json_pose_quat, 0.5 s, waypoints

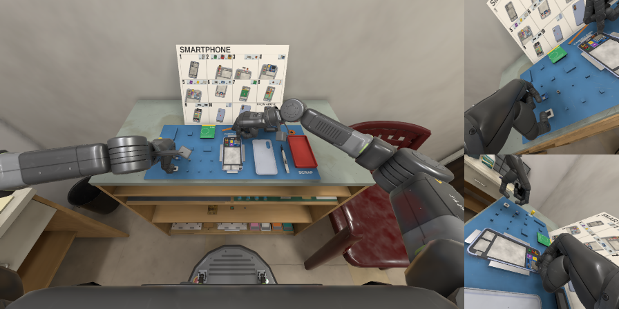R 521 -25 37, 9 33 -94, 24 91 34, 0, tips 21 44 80, 18 46 124, 6 44 75, -10 40 66, -23 39 60. L 399 199 43, 3 0 -100, -100 -7 -3, 11, tips 17 -28 107, 17 -65 108, 7 -44 74, -10 -40 66, -22 -39 59. Base. Head 0 50. Camera 89 1 495, 61 0 -79, 0 -100 0
{"right": {"position": [0.521, -0.025, 0.037], "rotation": [0.022, 0.128, 0.977, 0.172], "gripper": 0.000, "thumb": [0.021, 0.044, 0.080], "index": [0.018, 0.046, 0.124], "middle": [0.006, 0.044, 0.075], "ring": [-0.010, 0.040, 0.066], "little": [-0.023, 0.039, 0.060]}, "left": {"position": [0.399, 0.199, 0.043], "rotation": [0.011, -0.732, 0.682, -0.010], "gripper": 0.011, "thumb": [0.017, -0.028, 0.107], "index": [0.017, -0.065, 0.108], "middle": [0.007, -0.044, 0.074], "ring": [-0.010, -0.040, 0.066], "little": [-0.022, -0.039, 0.059]}, "base": [0.000, 0.000, 0.000], "head": [-0.002, 0.874]}

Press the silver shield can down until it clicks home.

{"right": {"position": [0.521, -0.025, 0.036], "thumb": [0.021, 0.045, 0.080], "index": [0.017, 0.048, 0.124], "middle": [0.006, 0.043, 0.075], "little": [-0.022, 0.038, 0.060]}, "left": {"position": [0.392, 0.211, 0.027], "rotation": [0.008, -0.735, 0.678, -0.007], "thumb": [0.017, -0.029, 0.107], "middle": [0.006, -0.044, 0.074], "ring": [-0.010, -0.040, 0.065], "little": [-0.021, -0.039, 0.059]}, "head": [-0.004, 0.872]}
